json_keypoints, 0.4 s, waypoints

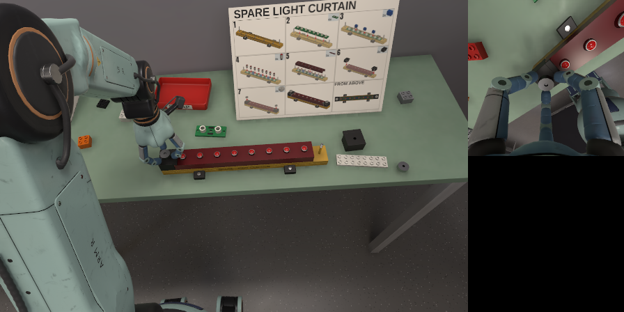R 398 16 70, 0 1 -100, -95 -31 0, 32, tips 0 -24 147, 20 12 146, -21 12 146. Base. Camera -29 -196 722, 53 5 -85, -3 -100 -7
{"arm": {"points": [397.8, 15.2, 189.8, 422.7, 23.9, 69.9, 373.3, 7.8, 69.7], "thumb": [0.0, -23.8, 146.9], "index": [20.5, 11.6, 146.3], "middle": [-21.4, 12.3, 146.4]}, "base": [0.0, 0.0, 0.000]}

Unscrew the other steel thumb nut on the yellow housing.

{"arm": {"points": [397.9, 15.3, 189.8, 417.5, 22.8, 69.9, 378.6, 8.9, 69.8], "thumb": [0.0, -17.8, 145.9], "index": [16.5, 9.6, 146.3], "middle": [-17.4, 10.3, 146.4]}, "base": [0.0, 0.1, 0.000]}
